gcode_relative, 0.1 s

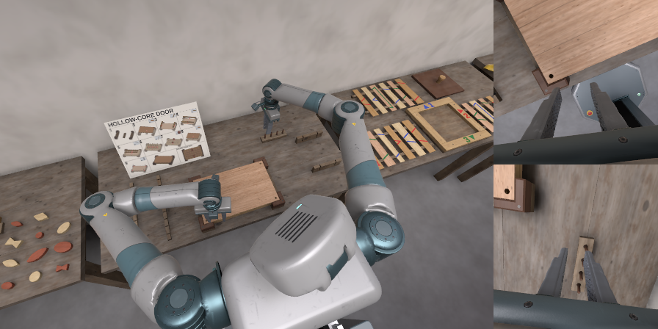R 751 -253 945, -1 1 -100, 100 1 -1, 28. L 373 122 949, 0 0 -100, -26 -97 0, 49. Base. Camera 34 126 1904, 49 -19 -85, -33 -94 2

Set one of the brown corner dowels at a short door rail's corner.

T1 G91 G1 X1.9 Y-0.9 Z-2.1
